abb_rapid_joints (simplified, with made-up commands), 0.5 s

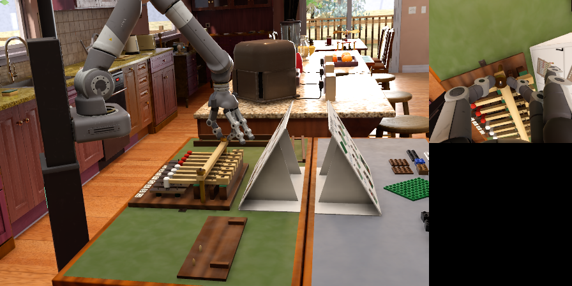R joints -12 28 -28 119 10 44 15, 515 -92 136, 1 0 -100, 55 -83 0, 22, tips 0 -23 175, 30 103 173, 0 22 178, -30 100 175. Torso joints 788. Base. Camera -164 -1785 627, 34 90 -27, 93 -37 -6
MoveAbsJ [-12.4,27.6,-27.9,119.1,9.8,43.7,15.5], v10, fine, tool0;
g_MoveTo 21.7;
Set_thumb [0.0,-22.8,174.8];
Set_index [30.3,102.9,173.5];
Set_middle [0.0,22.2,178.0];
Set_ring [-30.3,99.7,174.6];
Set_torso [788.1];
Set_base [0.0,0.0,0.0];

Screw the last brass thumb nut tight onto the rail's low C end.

MoveAbsJ [-12.5,27.7,-28.1,119.2,9.5,43.8,15.8], v10, fine, tool0;
g_MoveTo 28.7;
Set_thumb [0.0,-27.1,175.1];
Set_index [30.3,102.2,173.4];
Set_middle [0.0,25.9,178.4];
Set_ring [-30.3,99.3,174.8];
Set_base [-0.1,0.0,0.0];
